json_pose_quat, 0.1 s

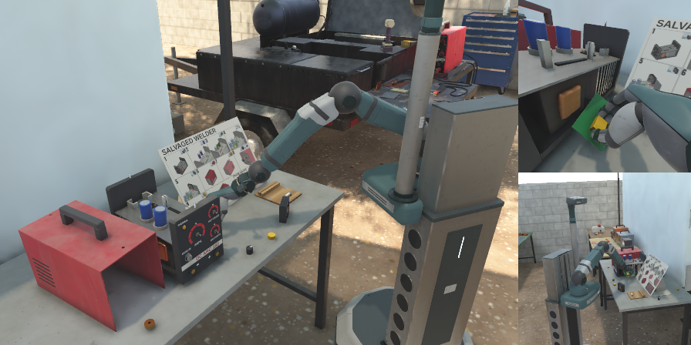R 187 728 60, -33 42 -85, 71 70 7, 22, tips 15 26 124, 21 63 125, 4 63 125. Base. Camera -927 912 816, 85 -27 -46, -32 -95 -2
{"arm": {"position": [0.187, 0.728, 0.060], "rotation": [0.240, -0.364, -0.889, -0.136], "gripper": 0.022, "thumb": [0.015, 0.026, 0.124], "index": [0.021, 0.063, 0.125], "middle": [0.004, 0.063, 0.125]}, "base": [0.000, 0.000, 0.000]}

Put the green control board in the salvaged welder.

{"arm": {"position": [0.186, 0.717, 0.077], "rotation": [0.240, -0.364, -0.890, -0.135], "gripper": 0.007, "thumb": [0.017, 0.052, 0.115], "index": [0.020, 0.047, 0.119], "middle": [0.005, 0.054, 0.121]}}
